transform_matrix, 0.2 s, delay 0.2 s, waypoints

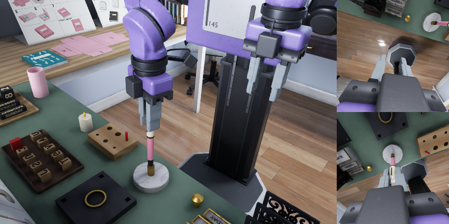R 557 44 178, 1 0 -100, -29 -96 0, 16. L 445 234 280, 0 0 -100, 0 -100 0, 34. Base. Camera 925 370 528, -67 -50 -55, -61 79 3
right matrix: 0.957 -0.289 0.008 0.557 -0.289 -0.957 0.000 0.044 0.008 -0.003 -1.000 0.178; gripper: 0.016
left matrix: 1.000 0.003 -0.003 0.445 0.003 -1.000 -0.003 0.234 -0.003 0.003 -1.000 0.280; gripper: 0.034
base: 0.000 0.000 0.000

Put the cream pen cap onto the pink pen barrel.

right matrix: 0.955 -0.297 0.003 0.557 -0.297 -0.955 -0.001 0.044 0.003 0.000 -1.000 0.178; gripper: 0.032
left matrix: 1.000 -0.004 0.001 0.447 -0.004 -1.000 -0.004 0.233 0.001 0.004 -1.000 0.279
